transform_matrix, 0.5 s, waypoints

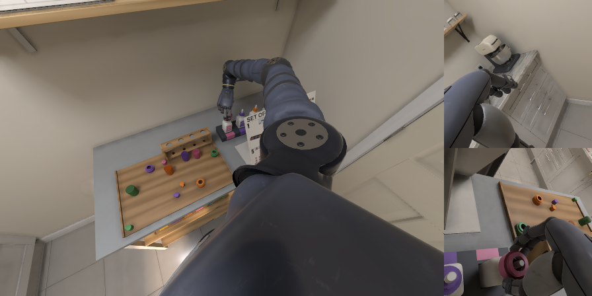R 418 -566 148, -1 -1 -100, -40 92 -1, 34, tips 15 20 124, 24 69 125, 7 70 125, -10 43 56, -22 42 51. L 429 420 386, 32 11 -94, -88 -32 -34, 96, tips 15 12 123, 21 -106 124, 4 -106 125, -13 -107 122, -28 -104 102. Base. Head -54 55. Camera 92 -58 703, 34 -46 -82, -81 -59 0
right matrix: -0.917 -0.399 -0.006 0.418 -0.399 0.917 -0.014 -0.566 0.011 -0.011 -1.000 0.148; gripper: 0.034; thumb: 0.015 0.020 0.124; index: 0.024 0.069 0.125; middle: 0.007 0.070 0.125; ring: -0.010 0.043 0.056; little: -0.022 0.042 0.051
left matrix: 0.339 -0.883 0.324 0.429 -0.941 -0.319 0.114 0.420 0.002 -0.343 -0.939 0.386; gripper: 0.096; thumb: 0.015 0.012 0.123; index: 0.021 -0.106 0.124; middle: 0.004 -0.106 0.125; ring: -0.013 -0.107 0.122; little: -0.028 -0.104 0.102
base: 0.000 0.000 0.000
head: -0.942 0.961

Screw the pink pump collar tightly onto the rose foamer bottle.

right matrix: -0.917 -0.399 -0.013 0.422 -0.399 0.917 -0.019 -0.561 0.020 -0.013 -1.000 0.142; gripper: 0.019; thumb: 0.017 0.041 0.119; index: 0.022 0.060 0.123; middle: 0.006 0.059 0.122; little: -0.021 0.041 0.052
left matrix: 0.339 -0.883 0.324 0.429 -0.941 -0.319 0.114 0.419 0.003 -0.343 -0.939 0.386
base: 0.000 0.000 -0.001
head: -0.941 0.961
